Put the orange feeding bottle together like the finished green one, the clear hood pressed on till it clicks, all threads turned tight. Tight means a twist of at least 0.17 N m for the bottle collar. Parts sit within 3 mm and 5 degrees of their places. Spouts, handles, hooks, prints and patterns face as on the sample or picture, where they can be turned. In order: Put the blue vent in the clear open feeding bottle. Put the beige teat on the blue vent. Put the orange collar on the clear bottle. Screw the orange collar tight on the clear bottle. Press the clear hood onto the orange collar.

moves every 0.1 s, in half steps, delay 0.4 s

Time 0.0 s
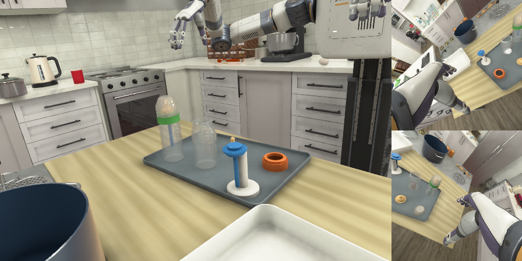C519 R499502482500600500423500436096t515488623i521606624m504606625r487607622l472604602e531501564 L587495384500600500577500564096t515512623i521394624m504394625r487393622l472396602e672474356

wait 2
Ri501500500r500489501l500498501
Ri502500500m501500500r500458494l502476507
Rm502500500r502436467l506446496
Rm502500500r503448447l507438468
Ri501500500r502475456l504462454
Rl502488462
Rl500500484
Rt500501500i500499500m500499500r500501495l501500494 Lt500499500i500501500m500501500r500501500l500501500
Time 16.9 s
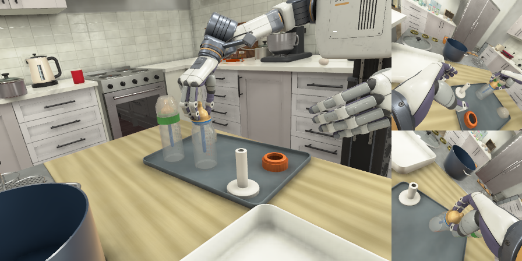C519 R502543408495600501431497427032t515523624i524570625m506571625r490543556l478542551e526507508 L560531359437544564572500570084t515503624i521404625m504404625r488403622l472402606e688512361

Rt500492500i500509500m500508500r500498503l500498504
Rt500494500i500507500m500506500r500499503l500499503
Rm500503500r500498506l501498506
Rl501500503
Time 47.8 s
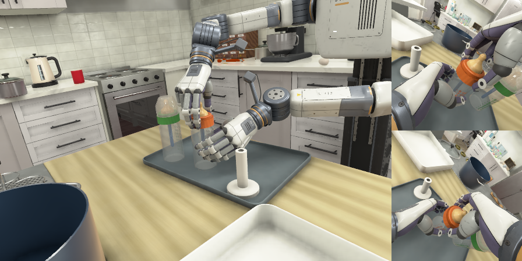C519 R502547408500600500457500410060t515509624i524584625m507584625r490540566l479539559e522491512 L502563408414544525528501596055t515487624i521418625m504416626r487419622l473421609e630540399

R500502500500592500500t503533493i498482498m499483496r500500497l501501498 Li499519497
R500500498500592500500m500482496r500500497l500500498
R500500498500592500500l500500498
R500500500502594500500m500483496r500500497l500500498
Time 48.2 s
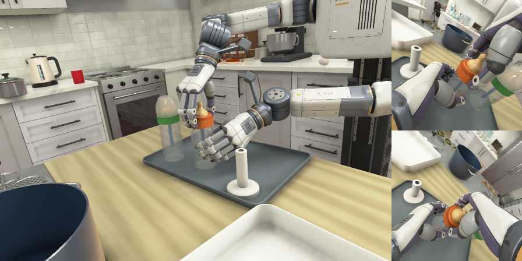C519 R502547408500600500424500434056t515512624i524583625m506583625r490540563l479539557e523491507 L502563408414544525528501596055t515487624i521418625m504416626r487419622l473421609e630540399

R500500500502594500500
R500500500502584500500r500501497l500501498
R502500500500572502500
R500500500500550500500
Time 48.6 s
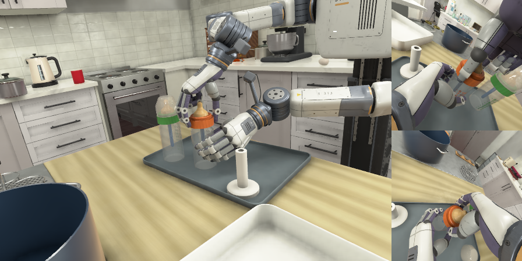C519 R502547408500600499400500492056t515511625i524583625m506582625r491540560l479539555e528491492 L502563408414544525528501596055t515487624i521418625m504416626r487419622l473421609e630540399

R500500502500524500500r499501499l500501499
hold
Rt510533493r499501499l500501499
hold
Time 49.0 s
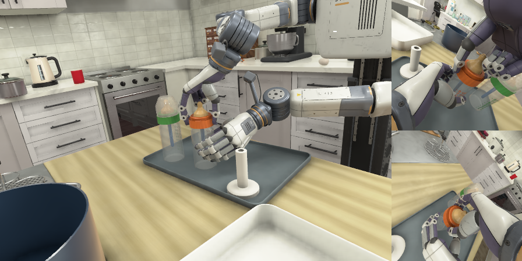C519 R502547408500600499411500545056t512512624i524582625m506583625r491541558l479540552e535492479 L502563409414544525528501596055t514487624i521419625m504416626r487419622l473421609e630540399

Rt508525496i498487498m499487497r500501499
Rt502509500i499496500m500495500r501500500
R500500498500500500500t499499500i500501500m500501500r500500501 Lt504468493m500511498
Rt499497500i500503500m500503500
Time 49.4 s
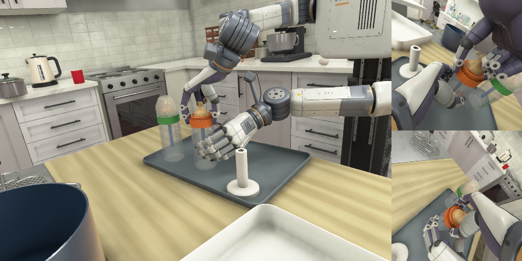C519 R502547408500600500413500550056t511512624i524582625m507583625r490542557l478542551e536492478 L502563409414544526529501596055t514487624i521419625m504416626r487419622l473421609e630540398

Rt500496500i500505500m500505500
Rt502490500i499511500m500510500r500499504l500500503
Rt503493500i499507500m500506500l500499504
Rt504496500i499503500m500502500l501497504
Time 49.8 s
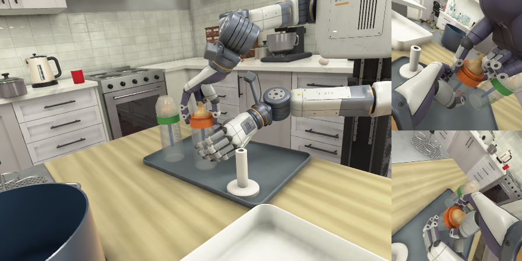C519 R502547408500600500413500549060t511509624i525584625m507584625r490542557l478542551e536492478 L502563408414544525528501596055t515487624i521419625m504417626r487419622l473421609e630540398

Rt503501500r500500502l501498504
Ri500499500r500500502l500500503
R500494500500498500500r500500502l500500503
R500482502500494500500r500500502
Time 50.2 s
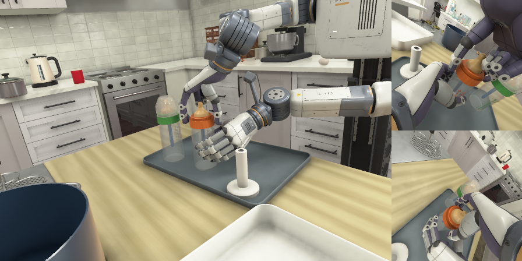C519 R502547408500600500413500550076t513501624i524592626m507592625r490541561l478540555e536492478 L502563408414544525528501596055t516487624i521419625m504417626r487419622l473421609e630540399

R499462504500488500500r500500502
R501442510500480500500r500500502l501500501e477476533
R502440532500472500500r500500502
R502458565500466500500
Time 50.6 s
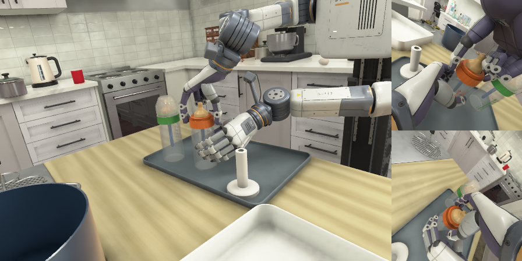C519 R502546408500600500413500548074t515502624i524591626m507591625r490541563l478539558e535491479 L502563408414544525528501596055t516487624i521419625m504417626r487419622l473421609e630540399

R503482594502466500500
R505496608501466498500
R506510606500466498500
R507528601500464500500
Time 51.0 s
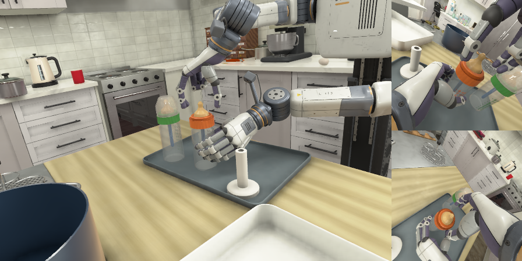C519 R502535415499600499405499532073t515502624i524591626m507591625r490541566l479539559e528487490 L502563408414544525528501596055t516487624i521419625m504417626r487419622l473421609e630540399

R506550589502464500500 Lt501467493r500505500
R504570573501464498500
R503586561500464498500
R505594552500466500500
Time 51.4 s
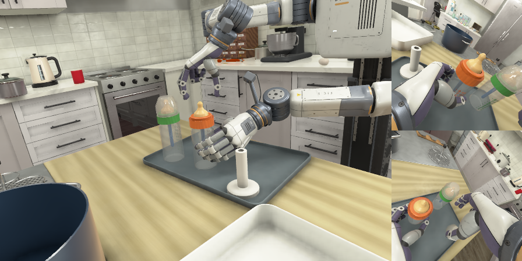C519 R504537436499600499400499508073t515502624i524591626m507591625r490541566l479539559e521487517 L502563408414544525528501596055t516487624i521419625m504417626r487419622l473421609e630540399

R503586543500470500500
R502570531500476500500
R500548516500486500500
R501526506500492500500
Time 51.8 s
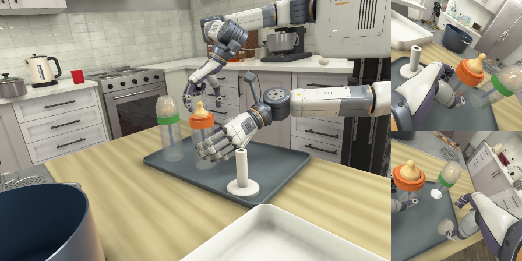C519 R505555450500600500402500481073t515502624i524591626m507591625r490541566l479539559e521492536 L502563408414544525528501596055t516487624i521419625m504417626r487419622l473421609e630540399

R500510500
R498502500
hold
hold
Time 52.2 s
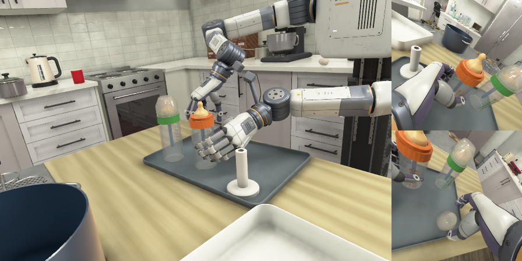C519 R505563453500600500404500472073t515502624i524591626m507591625r490541566l479539559e523496542 L502563408414544525528501596055t516487624i521419625m504417626r487419622l473421609e630540399

R500510500
R500520500
R500532500
R498538500
R498540500
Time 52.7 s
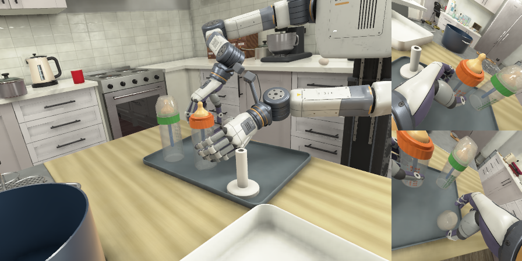C519 R505564453500600500404500471073t515502624i524591626m507591625r490541566l479539559e523496542 L502563408414544525528501596055t516487624i521419625m504417626r487419622l473421609e630540399

R500536500t500505500i500496500m499495500
R500526500
R500514500i500496500m500495500
Rt500504500i500496500m500495500 Lt500467493r501505499
